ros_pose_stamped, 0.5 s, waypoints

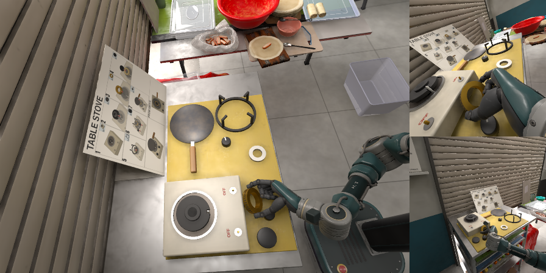R 541 -204 897, 87 -4 -50, -3 -100 3, 52, tips 15 -2 124, 15 88 125, 6 43 74, -9 40 65, -21 39 60. Base. Camera 638 -76 1622, 1 -47 -88, -97 19 -12
pose: {position: {x: 0.5407, y: -0.2043, z: 0.8968}, orientation: {x: 0.865, y: -0.007, z: 0.501, w: 0.021}}
gripper: {position: 0.0524}
thumb: {thumb_x: 0.0153, thumb_y: -0.0019, thumb_z: 0.1243}
index: {index_x: 0.0153, index_y: 0.0877, index_z: 0.1255}
middle: {middle_x: 0.0063, middle_y: 0.0433, middle_z: 0.0743}
ring: {ring_x: -0.0095, ring_y: 0.0403, ring_z: 0.0655}
little: {little_x: -0.0214, little_y: 0.0392, little_z: 0.0597}
base: {forward: 0.0000, left: 0.0000, turn_left: 0.000}

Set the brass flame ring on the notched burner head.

pose: {position: {x: 0.5407, y: -0.2045, z: 0.8968}, orientation: {x: 0.865, y: -0.007, z: 0.501, w: 0.021}}
gripper: {position: 0.0336}
thumb: {thumb_x: 0.0165, thumb_y: 0.0269, thumb_z: 0.1235}
index: {index_x: 0.0170, index_y: 0.0613, index_z: 0.1225}
middle: {middle_x: 0.0063, middle_y: 0.0433, middle_z: 0.0703}
ring: {ring_x: -0.0095, ring_y: 0.0403, ring_z: 0.0625}
little: {little_x: -0.0204, little_y: 0.0392, little_z: 0.0567}
base: {forward: 0.0001, left: 0.0000, turn_left: 0.000}
